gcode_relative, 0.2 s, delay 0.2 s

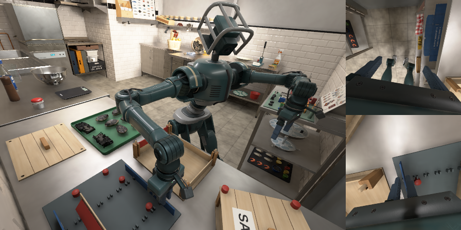R 400 -539 58, 1 0 -100, 26 -97 0, 15. L 463 36 153, 0 0 -100, 0 -100 0, 110. Base. Camera 636 -716 543, -69 52 -51, 56 82 8

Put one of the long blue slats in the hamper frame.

T1 G91 G1 X-0.3 Y-0.1 Z-4.2
